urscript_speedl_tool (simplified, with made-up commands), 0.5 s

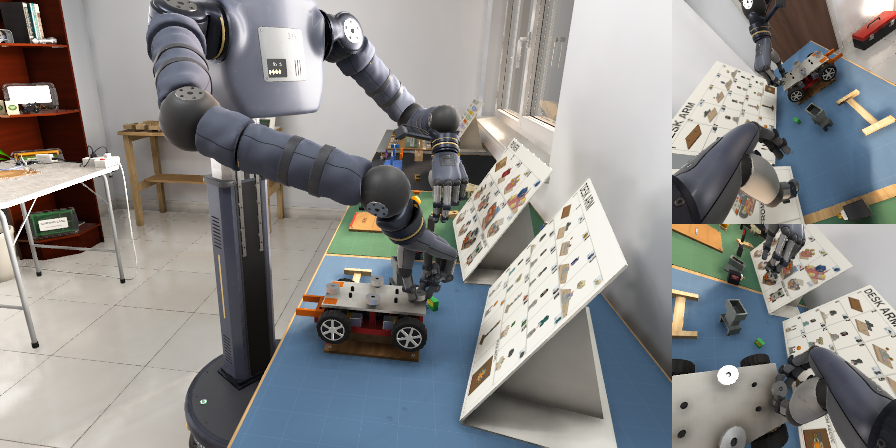R 139 363 689, -1 100 -1, 79 1 61, 16, tips 14 32 123, 24 64 125, 6 62 124, -10 40 63, -21 39 57. L 232 321 988, 0 100 0, 7 0 100, 37, tips 14 -20 125, 23 -73 125, 7 -73 125, -10 -40 66, -21 -39 59. Base. Camera 1216, 0 33 94, 100 0 0

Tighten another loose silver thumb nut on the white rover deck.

right: speedl(in_tool([0.002, 0.001, 0.002, 0.01, -0.01, 1.24]), a=5)
right: rq_move(251)
right: set_thumb([0.001, -0.007, 0.003])
right: set_index([0.000, 0.000, 0.000])
right: set_middle([-0.001, 0.002, 0.001])
right: set_ring([0.000, 0.000, -0.008])
right: set_little([0.000, 0.002, -0.007])
left: speedl(in_tool([0.000, 0.000, 0.000, 0.00, 0.00, 0.00]), a=5)
left: rq_move(155)
left: set_thumb([0.000, 0.000, 0.000])
left: set_index([0.000, 0.000, 0.000])
left: set_middle([0.000, 0.000, 0.000])
left: set_ring([0.000, 0.000, 0.000])
left: set_little([0.000, 0.000, 0.000])
set_base([0.000, 0.000, 0.000])
